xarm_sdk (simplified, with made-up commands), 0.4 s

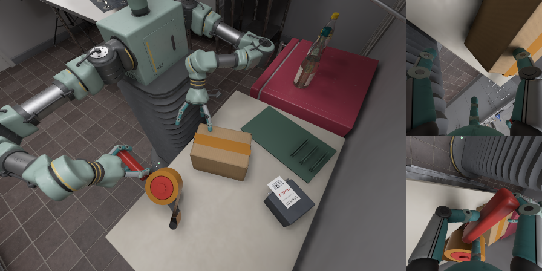R 286 -407 192, -14 49 -86, 23 86 45, 68, tips 0 3 129, 50 35 148, -50 36 146. L 312 -90 126, 20 -42 -89, 96 -12 27, 142, tips 0 83 146, 71 -41 147, -71 -41 146. Base. Camera 661 -438 754, -37 41 -83, 79 61 -6
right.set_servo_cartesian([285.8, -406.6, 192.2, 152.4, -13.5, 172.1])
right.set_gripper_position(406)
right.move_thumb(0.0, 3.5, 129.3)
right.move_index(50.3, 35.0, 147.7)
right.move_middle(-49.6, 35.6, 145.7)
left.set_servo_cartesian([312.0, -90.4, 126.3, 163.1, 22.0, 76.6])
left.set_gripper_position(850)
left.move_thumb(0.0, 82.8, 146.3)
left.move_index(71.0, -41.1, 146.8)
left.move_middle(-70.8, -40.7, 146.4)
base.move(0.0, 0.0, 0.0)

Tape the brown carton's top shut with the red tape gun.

right.set_servo_cartesian([348.9, -490.9, 146.0, 167.0, -1.1, 176.9])
right.set_gripper_position(307)
right.move_thumb(0.0, 18.1, 113.4)
right.move_index(44.3, 17.6, 147.3)
right.move_middle(-46.7, 19.6, 145.7)
left.set_servo_cartesian([308.8, -89.4, 116.9, 166.9, 21.6, 77.8])
left.set_gripper_position(798)
left.move_thumb(0.0, 63.4, 152.2)
left.move_index(70.8, -41.1, 146.8)
left.move_middle(-71.1, -40.8, 146.3)
